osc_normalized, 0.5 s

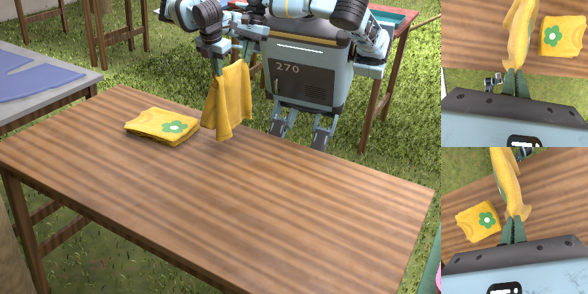R 474 -185 306, -24 8 -97, 26 97 1, 3. L 330 -146 308, 27 -8 -96, -26 -96 0, 5. Base. Camera 1700 372 881, -77 -34 -54, -42 91 3

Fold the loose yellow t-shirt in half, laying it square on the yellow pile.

[0.000, 0.000, 0.000, 0.000, 0.000, 0.000, 1.00, 0.000, 0.000, 0.000, 0.000, 0.000, 0.000, 1.00, -0.025, -0.358, 0.038]
